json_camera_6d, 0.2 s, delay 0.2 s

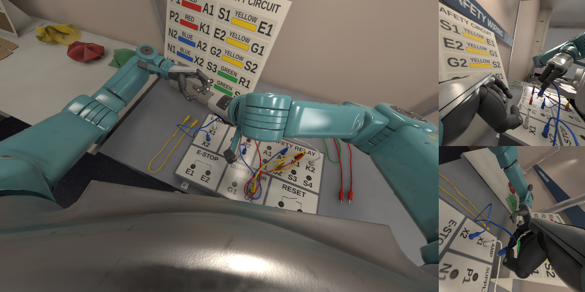R 16 -86 441, 15 11 98, -70 -69 19, 0, tips 18 36 107, 21 53 109, 6 45 63. L -62 -164 500, 44 89 14, -90 43 11, 9, tips 17 -30 107, 18 -64 108, 6 -43 74. Base. Camera 1354, 0 -44 -90
{"right": {"position": [0.016, -0.086, 0.441], "rotation": [-0.696, 0.718, 0.027, -0.702, -0.687, 0.185], "gripper": 0.000, "thumb": [0.018, 0.036, 0.107], "index": [0.021, 0.053, 0.109], "middle": [0.006, 0.045, 0.063]}, "left": {"position": [-0.062, -0.164, 0.500], "rotation": [-0.042, 0.172, -0.984, -0.897, 0.428, 0.113], "gripper": 0.009, "thumb": [0.017, -0.030, 0.107], "index": [0.018, -0.064, 0.108], "middle": [0.006, -0.043, 0.074]}, "base": [0.000, 0.000, 0.000]}

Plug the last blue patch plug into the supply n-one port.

{"right": {"position": [0.038, -0.044, 0.455], "rotation": [-0.823, 0.561, -0.084, -0.557, -0.772, 0.305], "gripper": 0.000, "thumb": [0.019, 0.043, 0.103], "index": [0.021, 0.046, 0.105], "middle": [0.006, 0.045, 0.063]}, "left": {"position": [-0.078, -0.165, 0.521], "rotation": [-0.049, 0.320, -0.946, -0.956, 0.258, 0.137], "gripper": 0.009, "thumb": [0.017, -0.029, 0.106], "index": [0.018, -0.064, 0.108], "middle": [0.006, -0.044, 0.075]}, "base": [0.000, 0.000, 0.000]}
